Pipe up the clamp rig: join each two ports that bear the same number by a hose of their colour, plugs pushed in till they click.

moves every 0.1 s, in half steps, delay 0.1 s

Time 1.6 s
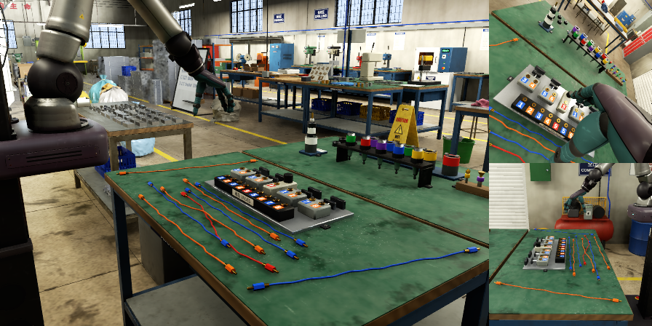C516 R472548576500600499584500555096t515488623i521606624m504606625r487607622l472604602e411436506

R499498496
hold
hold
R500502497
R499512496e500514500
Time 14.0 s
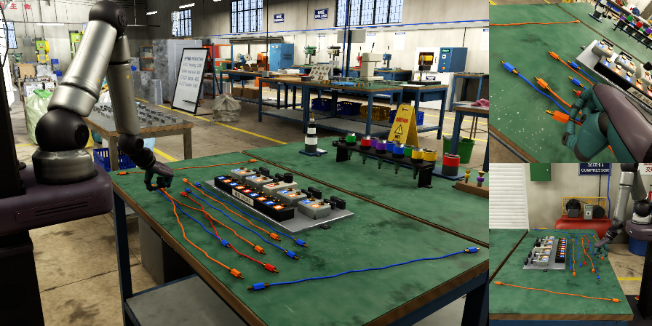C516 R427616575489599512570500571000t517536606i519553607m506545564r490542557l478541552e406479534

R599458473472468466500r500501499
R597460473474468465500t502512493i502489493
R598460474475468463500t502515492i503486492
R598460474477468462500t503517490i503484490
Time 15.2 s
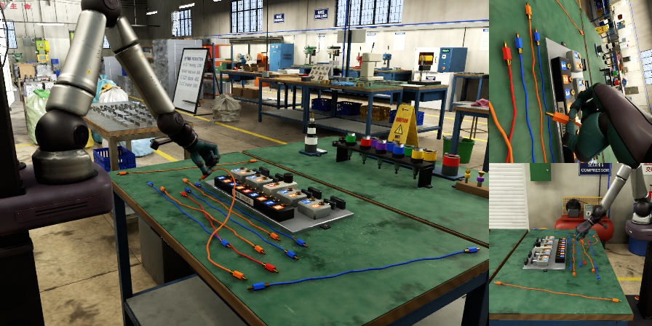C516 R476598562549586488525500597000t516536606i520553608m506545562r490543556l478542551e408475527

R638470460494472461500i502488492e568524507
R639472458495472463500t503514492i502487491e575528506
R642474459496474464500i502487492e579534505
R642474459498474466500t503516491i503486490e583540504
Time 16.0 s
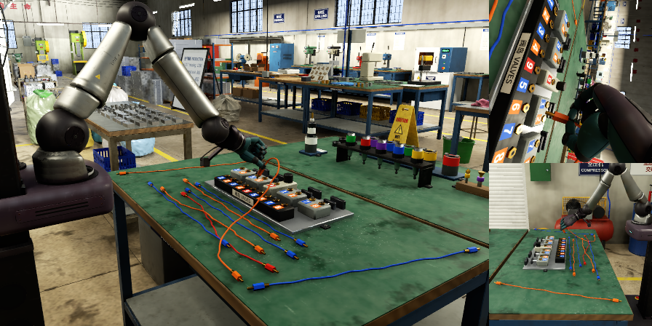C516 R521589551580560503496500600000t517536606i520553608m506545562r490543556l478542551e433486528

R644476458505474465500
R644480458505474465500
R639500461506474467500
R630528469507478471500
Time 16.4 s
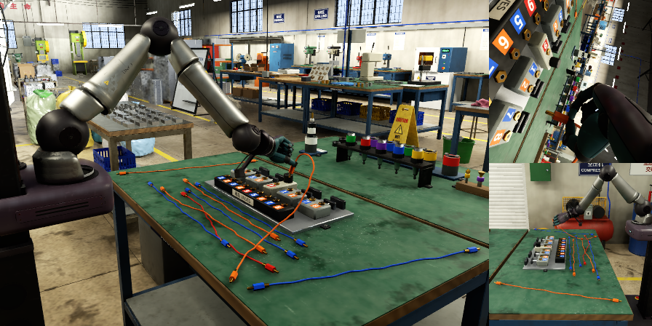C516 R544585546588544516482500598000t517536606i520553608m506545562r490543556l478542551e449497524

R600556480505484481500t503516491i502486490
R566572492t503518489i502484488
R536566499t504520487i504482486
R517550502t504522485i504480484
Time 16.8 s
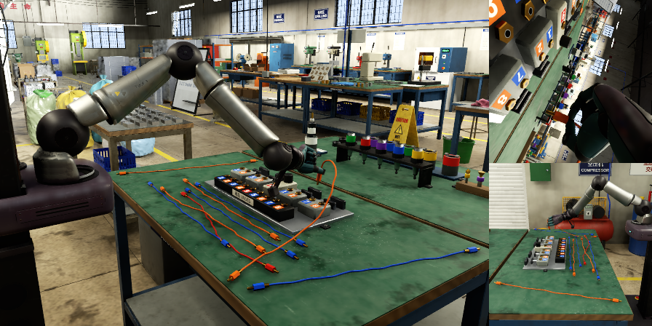C516 R560593543590535525474500596000t517537606i520553608m506545562r490543556l478542551e461512521

R508536501t503519489i503483488
R506526501502500499500t503514492i503487491m500501499l500500499
R503518500t502513493i502488492
Rl501500500
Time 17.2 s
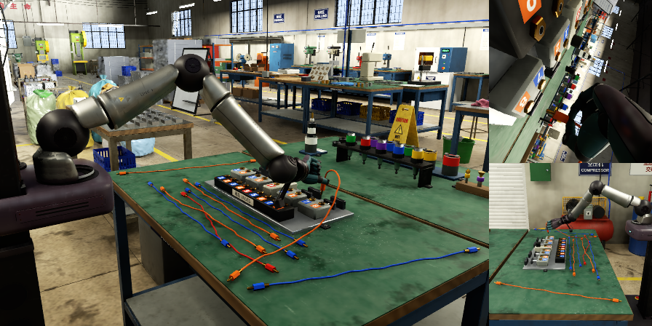C516 R562598543591534525473500596000t517537606i519553608m506545562r490543555l478542551e463516521

Rm500500501
hold
hold
hold
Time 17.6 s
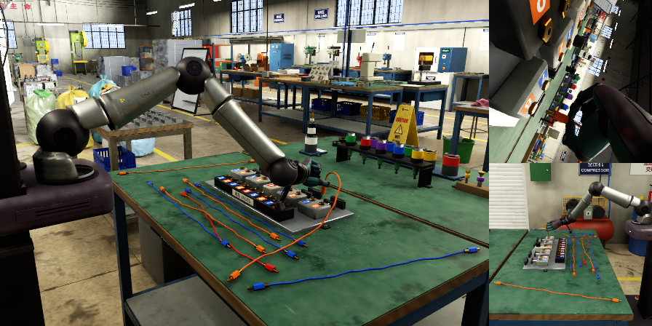C516 R562600543591534525473500596000t517537606i520553608m506546563r490543555l478542550e463517520

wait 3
R499510496
R499520493497500500500
R499524493
R499520496
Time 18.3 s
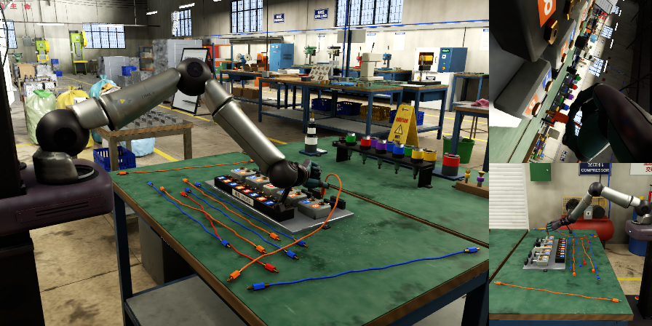C516 R562602543591534525473500596000t516537606i520553608m506546563r490543555l478542550e464518520

R499516496
R497512497
R496508495498500507500
R495504494496500514500
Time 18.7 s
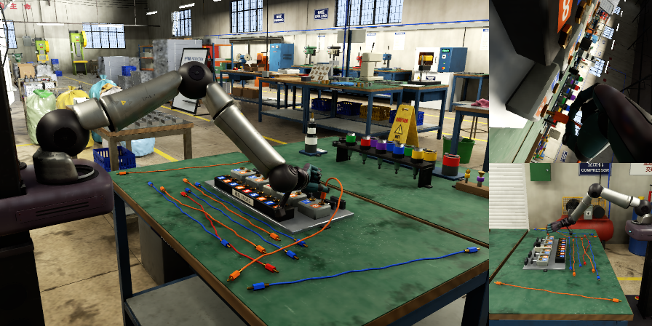C516 R562604543590535525473501596000t516537606i520553608m506546563r490543555l478542550e465520520

R494502492495500519500
R492504491495500522500
R493504488493500523500t503515491i502485490
R491506486492500525500t504518489i503483488
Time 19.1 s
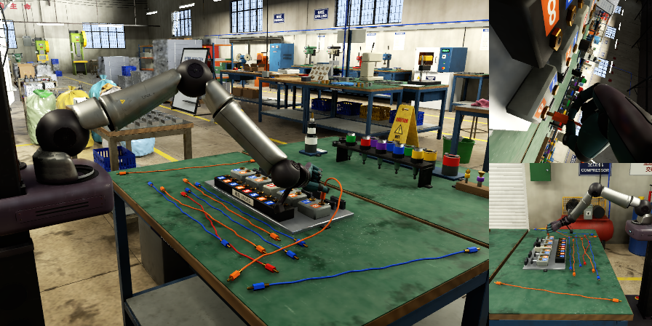C516 R561605542586544524473500596000t516537607i520553608m506546563r490543555l478542550e464518520

R490506485492500525500t504520487i503481486
R489508486492500525500t505523485i505479484
Rt505525482i506477481
Rt505526481i506476479
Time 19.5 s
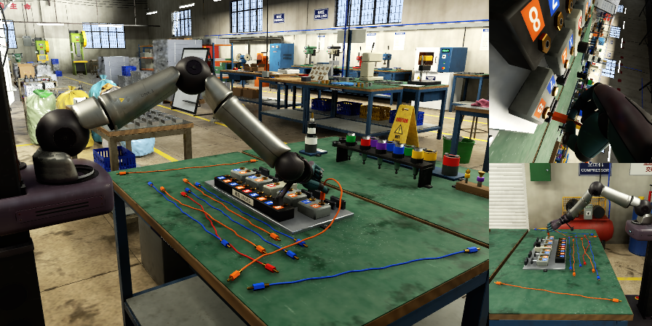C516 R560605541581555522473500596000t516537607i519554609m506546563r490543555l478542550e464517520

R494510492498502507500
Ri506475478
hold
hold
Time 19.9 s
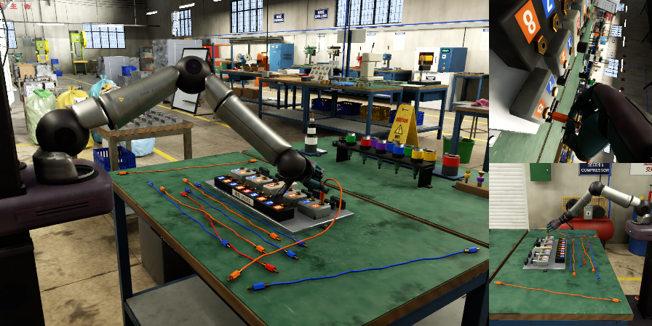C516 R560605540580556522474500596000t517538607i519554609m506546563r490543555l478542550e463516520

R491514492t505526480i507474477
R488520489t505527479i507474476
R489524486i507473476
R491526486
R493526488
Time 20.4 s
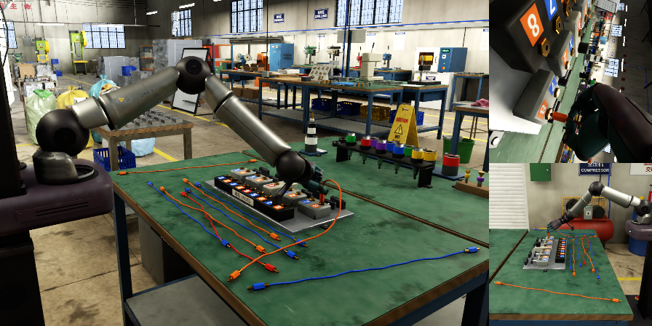C516 R560606540580556522474500596000t517538607i518555610m506546563r490543555l478542550e464517520

R494530489
R494532489
R491534489
R493534488
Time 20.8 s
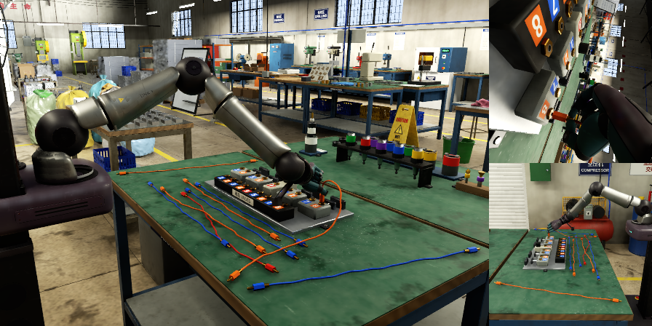C516 R560606540580556522473499596000t517539606i518556610m506546563r490543555l478542550e464518520

R495534488
R497528490
R496528493
R496528493
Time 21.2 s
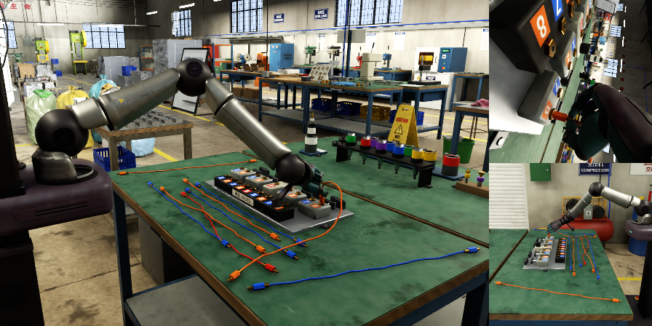C516 R560607540580556522473499596000t517539606i518556610m506546563r490543555l478542550e465518519

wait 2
R495522494t505525480i507473477l500499501
R492514496t504518487i505479483m500499503r500499502l500498502
R492508499t502504496i502494494m500499506r500498506l501499503
R493502501t501492500i500507498m500498509r500498509l501498507
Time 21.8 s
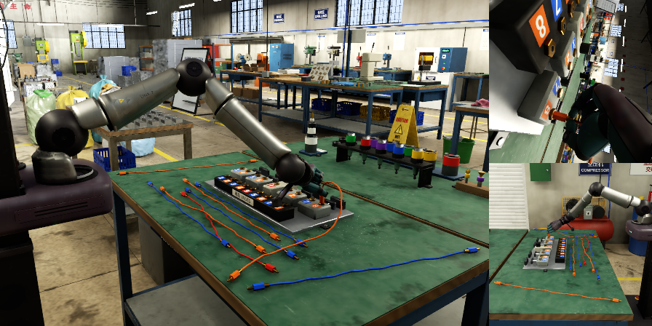C516 R560607540579557522474500596000t517539606i518556609m506545565r490542558l478541552e464518520

Rt500490501i499509499m500499504r500498507l501499505
Rt500490502i499509500m500500502r500499505
R496496501t500495501m500500504r500500502l500500502
Rt500499500i500501500
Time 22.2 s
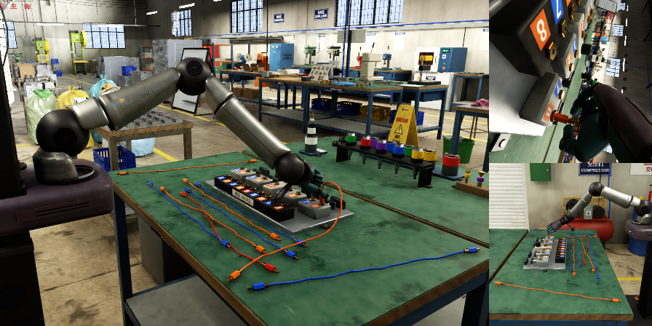C516 R559608540579558521474500597011t517528607i518565607m506544571r490540565l479539558e464517520

Rt500501499i500499500l500500502
R499498498
R496498498
R485488494
R470474491
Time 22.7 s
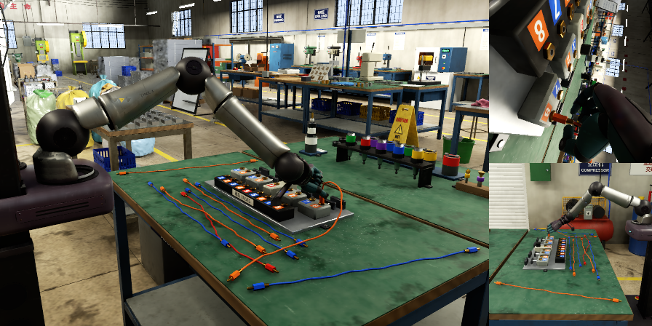C516 R559607540579558521474500596009t517529606i518564607m506543574r490541566l479539559e463517520

R460458489
R456444487
R452424485
R448406481500498503500e450422502
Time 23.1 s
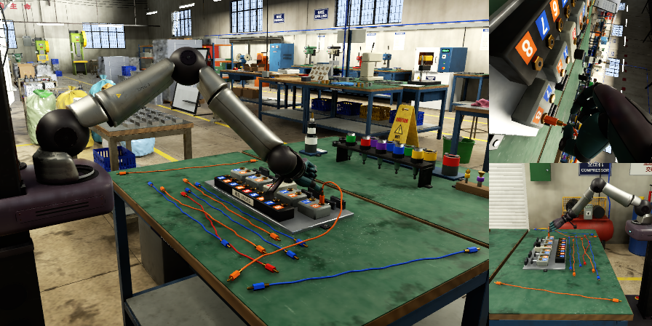C516 R552600538579557521474501596009t517529606i518564607m506543574r490541566l479539559e459508521

R439400467498494510500
R431408448495490519500
R433442431491486530500
R437476420488482539500
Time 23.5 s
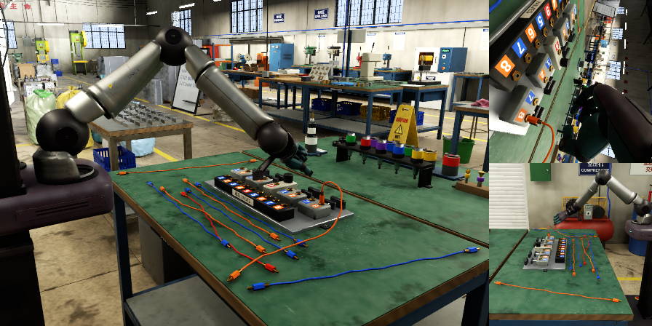C516 R542586532574563523470500595009t517529606i518564607m506543574r490541566l479539559e451496519

R443506412483478542500
R448522411481478544500
R448528408480478545500
R449530410480478545500
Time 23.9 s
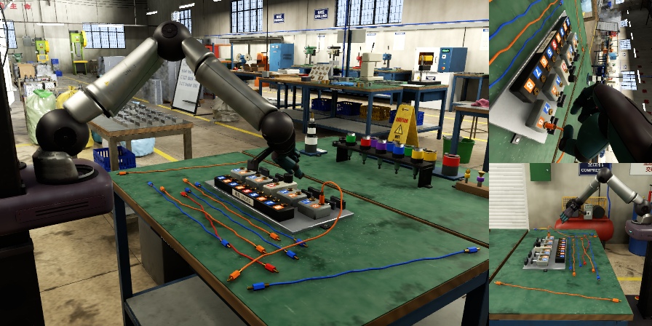C516 R534587521558578525460501592009t517529606i518564607m506543574r490541566l479539559e453495516

R448530411477478545500
R449530410476478543500
R449530412475478542500
R448528411475478542500
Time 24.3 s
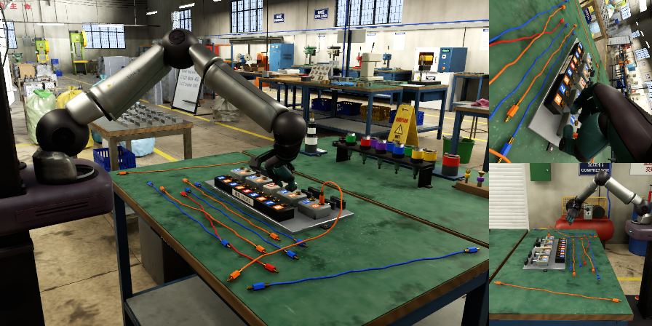C516 R525593505532593519448500586009t517529606i518564607m506543574r490541566l479539559e459501512

R449528412473478540500
R448530414472478538500
R448530414471478537500
R448532414471478537500
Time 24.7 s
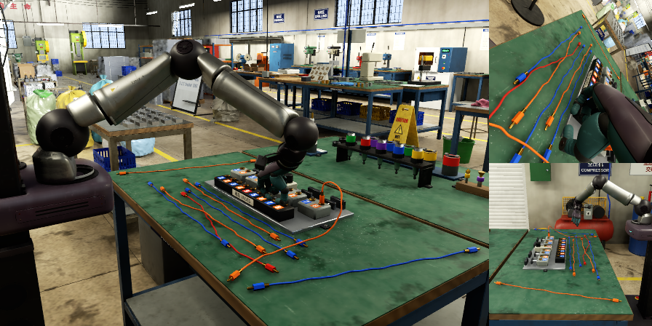C516 R517598493513599510440500580009t517529606i518564607m506543574r490541566l479539559e463506510

R448536414468478537500
R448540414467478535500
R448544414465478533500
R448546414465478533500
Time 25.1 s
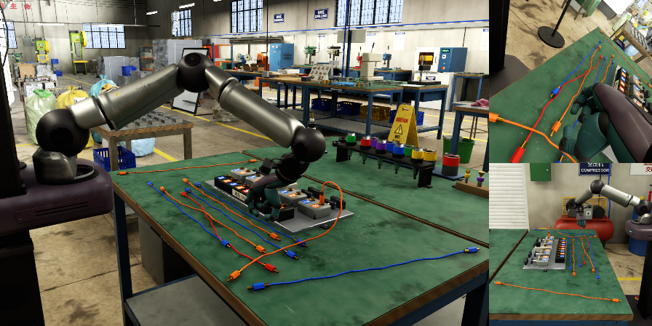C516 R507604478492599491429500571009t517529606i518564607m506543574r490541566l479539559e468517510

R448552414464478532500
R450560417466478531500
R460568435472482523500
R472572456481488515500
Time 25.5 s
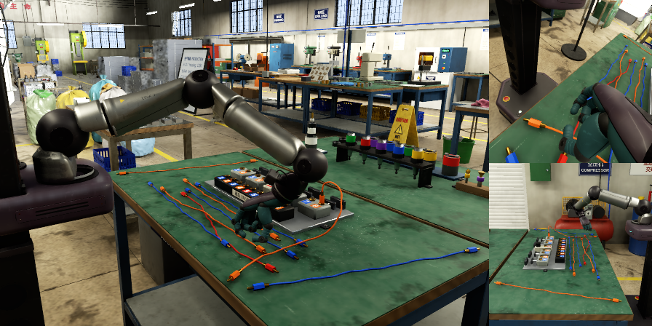C516 R499613464478594472422500562009t517529606i518564607m506543574r490541566l479539559e471528511

R483556476
hold
R496512495498498501500
hold
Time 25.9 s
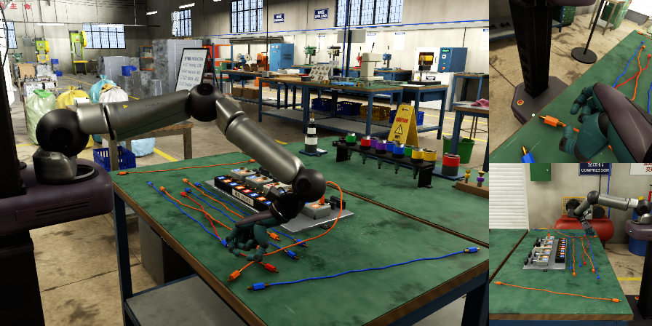C516 R497620461475591468420500560009t517529606i518564607m506543574r490541566l479539559e473534511

hold
hold
R492512494499498498500
R486526486499496498500
R483536483
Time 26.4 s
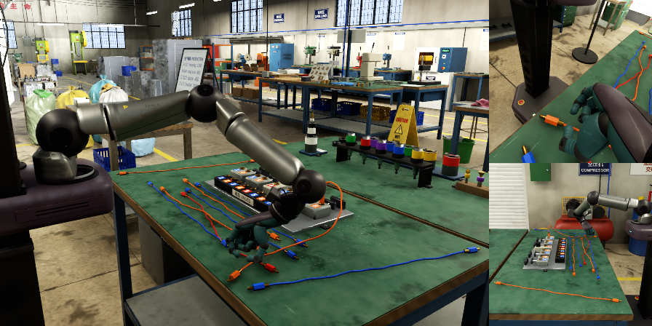C516 R497621461476591467420500559009t517529606i518564607m506543574r490541566l479539559e473534511

R485538484500496500500
R488536489
R491530492
R495520497
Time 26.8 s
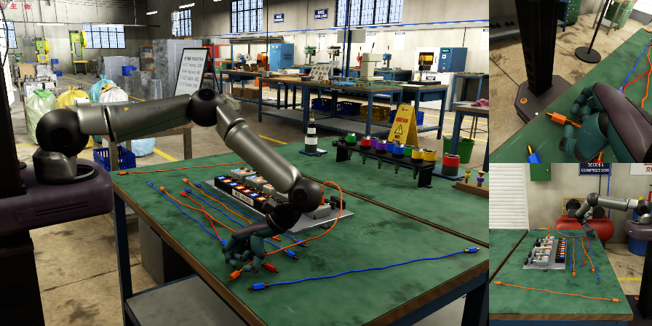C516 R495627458476591466418500558009t517529606i518564607m506543574r490541566l479539559e473538510

hold
hold
hold
Rt500504500i500495500
hold
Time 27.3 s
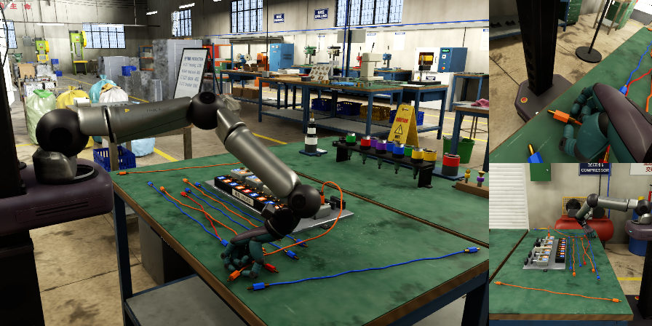C516 R495629458477591466418500558009t518530606i518564607m506543574r490541566l479539559e474538510

hold
Rt500502500i501496500
Ri501496501
Rt499498501i500496501
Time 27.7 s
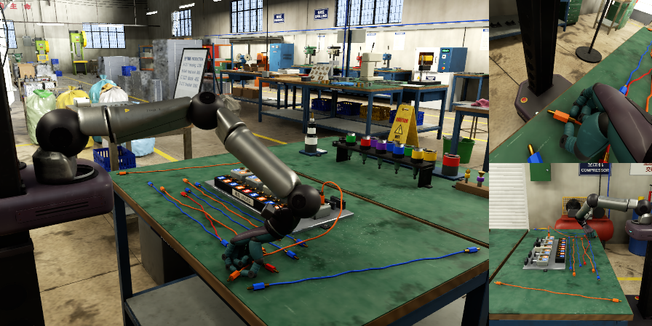C516 R495629458477591467418500558002t518534606i519559607m507543574r490541566l479539559e474538510

Rt499496500i500495500
Ri500495500
Rt500498500i501495500
Ri500501500
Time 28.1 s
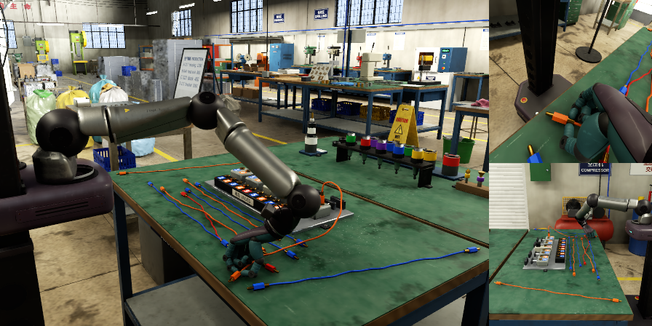C516 R494629458476591467418500558003t517531606i519553608m507543574r490541566l479539559e474538510

Rt500503500i500499499m500500499
Rt500505499i500498498m500500497r500500497l500500497
Rt500504499l501500497
Rt500503499i501496499m500500497r500500497
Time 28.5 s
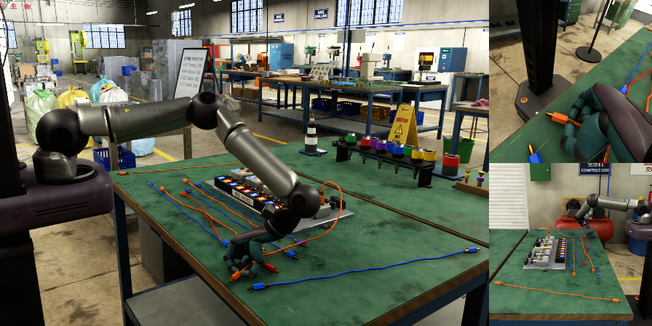C516 R495629458477591466418500558000t518533606i519553608m507543573r490541564l478540558e474538510

Rm500500497r500500497l501501498
Rm500500497l500500498
Ri500495498m500500497r500500497l500500498
Rm500500497r500500497l500500498
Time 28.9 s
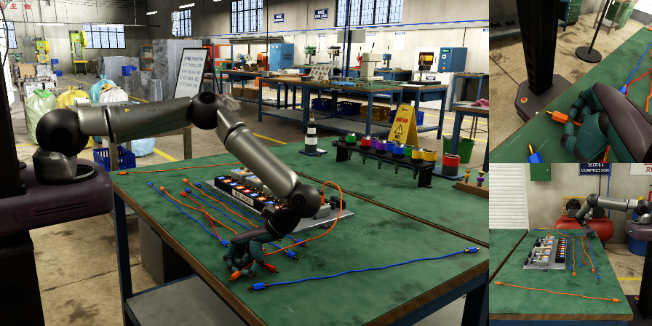C516 R495629458477591467418500558000t518534606i519554608m507544569r490540561l479540555e474538510

hold
R497498500m500500497r500501498l500501498
R497490500
R497484500
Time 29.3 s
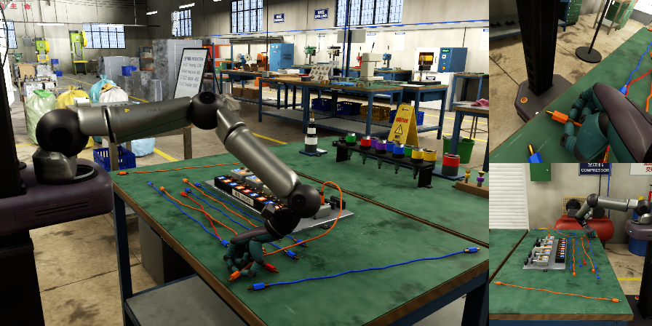C516 R495628458476591467418500558000t518534607i519553608m507544566r490541558l479540553e474538510

R497478500t499501499i501497498m500501500r500501500
R497474500t499500499m500501502r500501501l500500501
R500474500m500500502l500500502
R500478500m500500502r500500502
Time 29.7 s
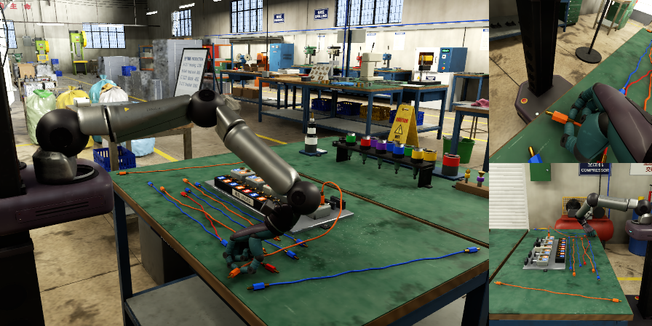C516 R494625458476591467418500558001t518533607i519553608m507544566r490542558l478541553e473536511

hold
hold
hold
hold
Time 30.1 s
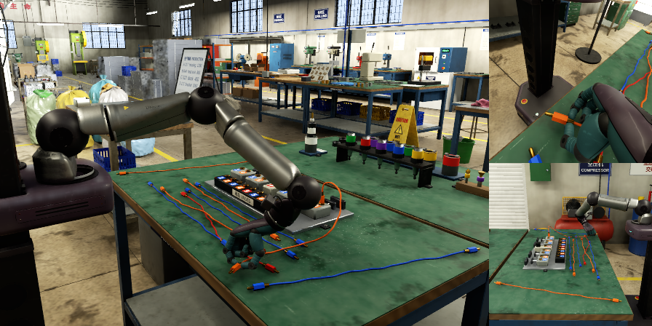C516 R495623458476591467418500558001t517533607i519553608m507544567r490542560l478541554e473535511

R500488510508504494500t500502498i500497498m500500501l501499501
R504480520515508487500t501506496i501493496
R508468532526512481500t501510495i502490494m500500499r499500499l500500499
R510462541534516475500t501511494i502489493m500500497r499501497l500501498
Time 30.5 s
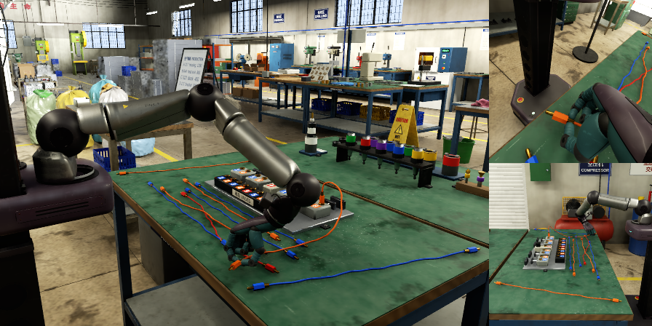C516 R495621461480594473420500560000t518534606i519553608m507544567r490542560l479540555e472531510

R512456547536518471500t501511494i503488493
R513454551539520468500m500500497l500501498
R513454551537520467500t501511494i502488493m500501498r500501498l500501498
R513454551536520465500t501512494
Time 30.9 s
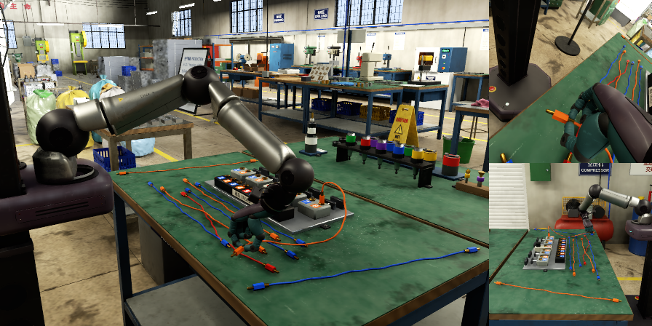C516 R498615469494600493427500568000t518534606i519552607m507545564r490543557l478542552e470519508

R512454550535520464500
R512454550535520464500
R512454550535520464500
R512454550532520463500
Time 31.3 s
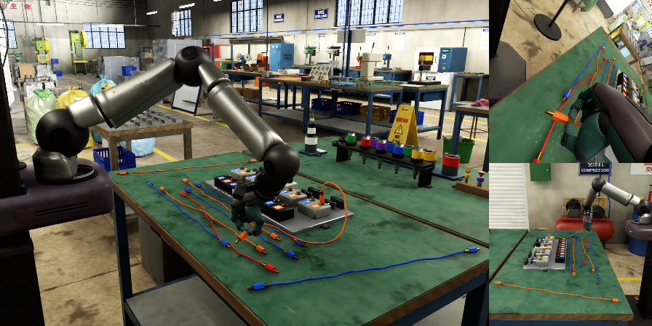C516 R501608478513598511435500576000t518534607i519552608m507545563r490543556l478542551e465508506

R513454551531520462500
R513456554530520460500
R514458558530520460500
R516462564528520459500e462452500
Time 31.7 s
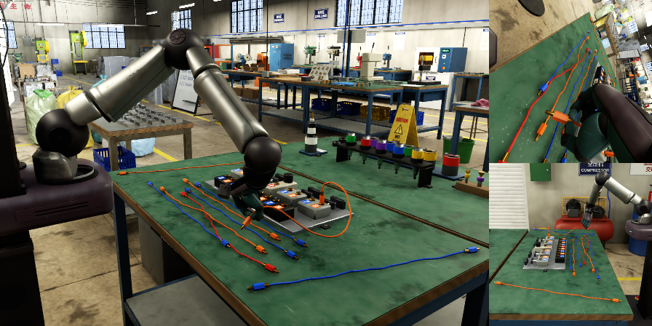C516 R504602485532592522442501581000t518534607i519552608m507545563r490543556l478542551e461500504

R518466576527520457500e462458508
R523470588526520456500
R524474599524520457500
R528476607524520457500
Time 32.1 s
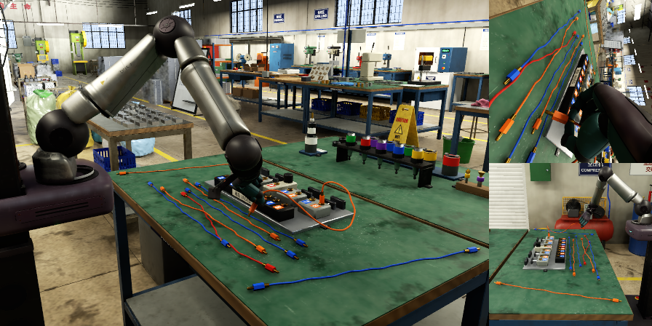C516 R509596500557576530452501588000t518534607i519552608m507545563r490543556l478542551e454492505

R530480612523520455500t502514493i503486492
R530482615520522455500t501513493i502487492m500500499
R530482615519522454500t502515491i503485490
R530484615519520454500t502518489i504483488
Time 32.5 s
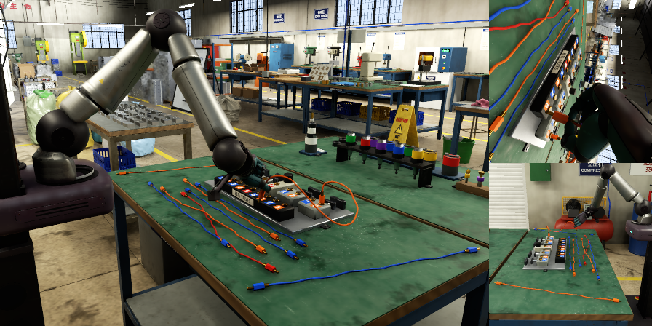C516 R515593517577557530463501593000t517534607i519552608m507545563r490543556l478542551e449489509

R538492616517520455500t503520488i504481486
R548506613514518457500t503522486i505480484
R558528590510514468500t504524484i506478482
R563544562506510479500t504525483i506477481
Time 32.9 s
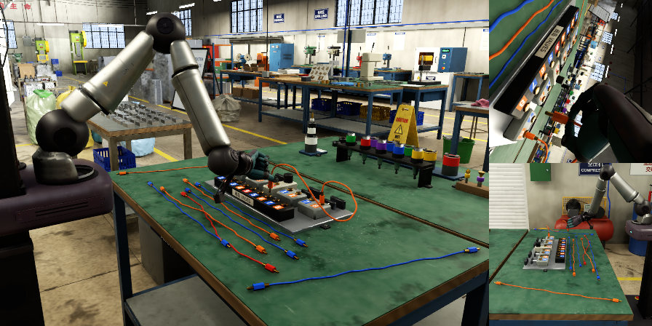C516 R523592535590536526472501596000t517535606i519551608m507545562r490543556l478542551e450493516

R553546534
R540538517t504525483
R525526508
R518518506t504522486i505480484r500500499l500500499
